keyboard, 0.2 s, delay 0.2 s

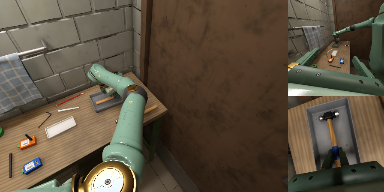R -139 684 621, 32 93 19, 50 0 -87, 20. L -647 448 40, 65 7 76, 70 33 -63, 110. Base. Camera 705, 3 74 67, 100 -3 0

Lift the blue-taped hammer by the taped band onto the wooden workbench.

R> d1 r8 w1 i1 j2 x19
